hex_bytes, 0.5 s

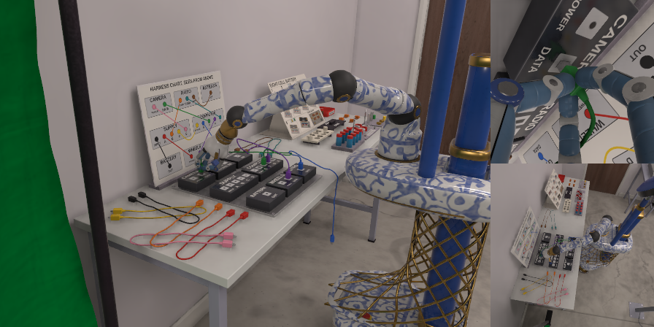R -147 503 1340, -50 79 35, -72 -60 34, 6, tips 0 -6 143, 12 5 145, -13 3 145. Base. Camera 1375, 0 34 94, 100 0 0

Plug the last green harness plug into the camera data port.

8077A687E800800800E508008008007EB7EE7F28067FA7F3800800800
